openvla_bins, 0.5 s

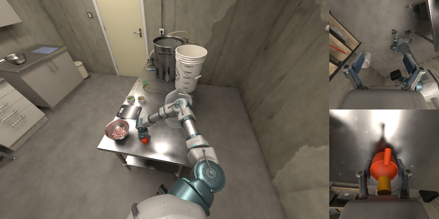R -161 246 968, 0 67 75, 100 -2 1, 60. L -622 244 220, 0 67 75, 74 -50 45, 96. Base. Head -43 48. Camera 912, 0 -67 -75

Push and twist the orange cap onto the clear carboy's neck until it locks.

138 66 70 130 128 128 142 128 128 128 128 128 128 255 128 128 128 128 128
